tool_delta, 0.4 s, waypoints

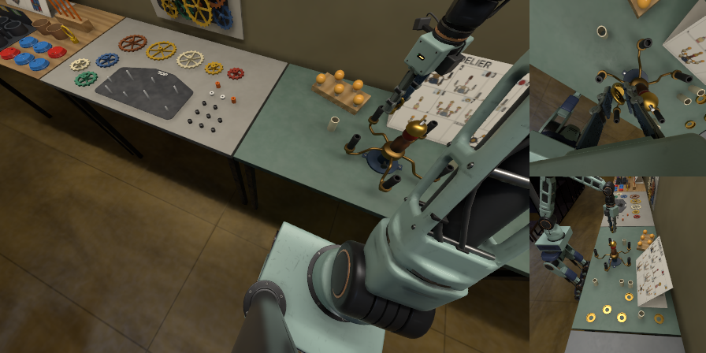R 378 417 438, -1 100 0, 89 1 45, 25. Base. Camera 682, 0 90 44, 100 0 0

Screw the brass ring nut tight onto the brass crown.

R434546471500500472491 B500499500
